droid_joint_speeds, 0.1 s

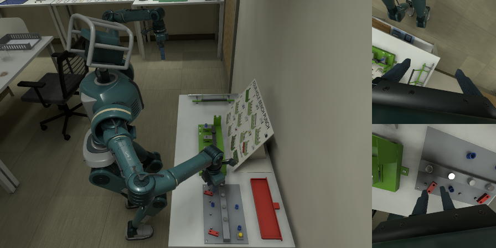R joints 91 77 -100 106 -92 81 11, 408 -401 70, 1 0 -100, 31 -95 0, 30. L joints 3 123 27 116 133 -98 36, 304 321 356, 0 0 -100, 0 100 0, 110. Torso joints 333. Base. Camera 217 -1004 1007, 11 73 -67, 98 -19 -4

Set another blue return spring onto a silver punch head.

[-0.08, 0.18, 0.02, -0.26, 0.03, -0.02, -0.44, 0.73, 0.00, 0.00, 0.00, 0.00, 0.00, 0.00, 0.00, 0.00, 0.000, 0.000, 0.000, 0.00]
